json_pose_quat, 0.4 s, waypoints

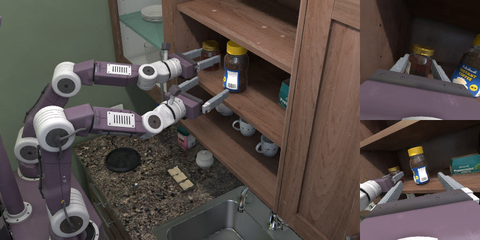R 574 -148 768, 96 28 0, 28 -96 0, 110. L 705 41 766, 100 7 0, 7 -100 -1, 68. Camera -75 -1086 1446, 41 71 -57, 86 -52 -3
{"right": {"position": [0.574, -0.148, 0.768], "rotation": [0.098, -0.700, -0.100, -0.700], "gripper": 0.110}, "left": {"position": [0.705, 0.041, 0.766], "rotation": [0.025, -0.708, -0.021, -0.705], "gripper": 0.068}}

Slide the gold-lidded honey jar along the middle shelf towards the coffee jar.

{"right": {"position": [0.574, -0.149, 0.768]}, "left": {"position": [0.701, 0.039, 0.757], "rotation": [0.025, -0.708, -0.020, -0.705], "gripper": 0.057}}
